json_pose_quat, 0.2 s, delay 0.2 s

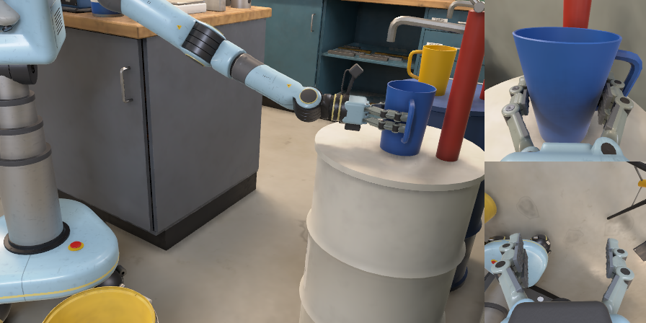R 486 -405 677, 0 0 -100, 0 -100 0, 104. L 425 966 784, 43 90 -1, 90 -43 0, 92. Camera 1313 406 1106, -89 18 -42, 18 98 3
{"right": {"position": [0.486, -0.405, 0.677], "rotation": [0.001, 1.000, 0.000, -0.001], "gripper": 0.104}, "left": {"position": [0.425, 0.966, 0.784], "rotation": [0.377, -0.600, -0.381, -0.594], "gripper": 0.092}}

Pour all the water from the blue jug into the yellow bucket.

{"right": {"position": [0.485, -0.406, 0.677], "rotation": [0.000, 1.000, 0.000, 0.000]}, "left": {"position": [0.424, 0.965, 0.811], "rotation": [0.378, -0.599, -0.380, -0.595], "gripper": 0.082}}
